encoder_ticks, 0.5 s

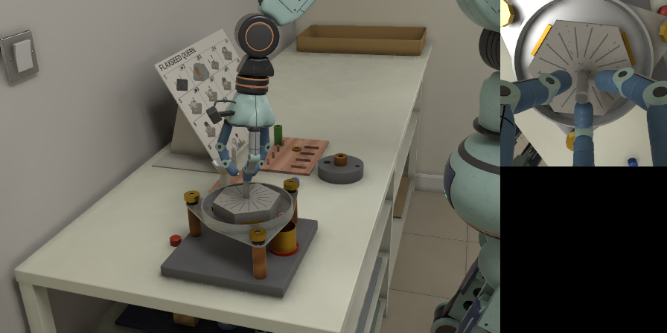R joints -32 33 98 6 37 82, 461 320 186, 8 17 -98, 58 -81 -9, 24, tips 0 -20 146, 17 10 146, -18 10 146. Torso joints 318. Base. Camera 87 1248 647, 33 -85 -41, -94 -34 -5
1682,2420,3159,2114,2471,2981,24,0,-20,146,17,10,146,-18,10,146,318,0,0,2048

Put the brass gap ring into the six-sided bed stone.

1681,2394,3151,2110,2505,2988,25,0,-21,146,18,10,146,-18,11,146,318,0,0,2048
